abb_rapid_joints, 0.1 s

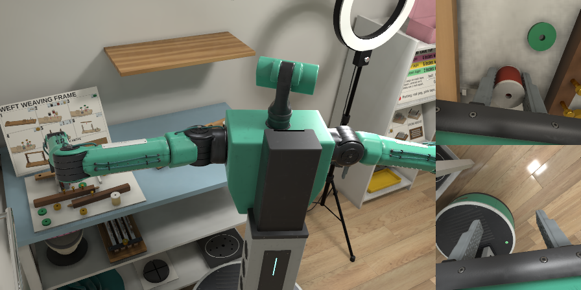R joints 0 80 -24 136 -115 81 -120, 336 -372 7, 0 0 -100, -16 -99 0, 76. L joints 82 109 -104 89 93 -68 -90, 276 779 22, 1 0 -100, -93 -36 -1, 34. Torso joints 578. Base. Camera -1032 308 1151, 81 -9 -58, -7 -100 5
T_ROB_R: MoveAbsJ [0.2,79.8,-24.3,136.5,-115.0,81.4,-120.0], vmax, fine, tool0;
T_ROB_R: g_MoveTo 75.9;
T_ROB_L: MoveAbsJ [81.7,108.7,-104.2,88.5,93.5,-67.6,-89.9], vmax, fine, tool0;
T_ROB_L: g_MoveTo 34.3;
Set_torso [577.6];
Set_base [0.0,0.0,0.0];

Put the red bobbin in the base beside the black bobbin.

T_ROB_L: MoveAbsJ [81.7,108.9,-103.9,88.6,93.4,-67.9,-89.8], vmax, fine, tool0;
T_ROB_L: g_MoveTo 0.0;
